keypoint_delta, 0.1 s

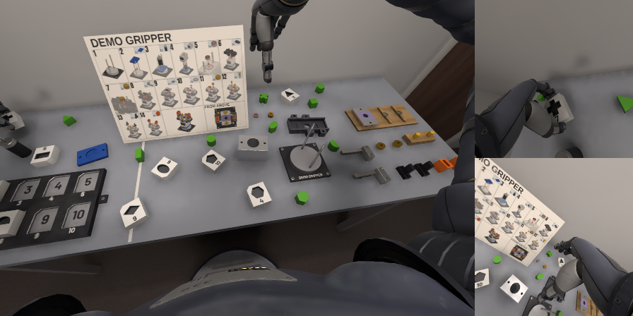R 50 219 388, 0 100 0, -15 0 99, 96, tips 15 -12 123, 21 106 124, 4 106 125, -13 107 122, -28 104 102. L -721 432 423, 0 100 0, 69 0 -72, 52, tips 15 -12 124, 24 -79 125, 7 -79 125, -9 -40 60, -21 -39 54. Base. Camera 504, 0 84 55, 100 0 0

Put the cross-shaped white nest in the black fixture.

R500500500 L507452471487501509512500492t502469493i498517497m499515496r500499497l500499498 B500500500
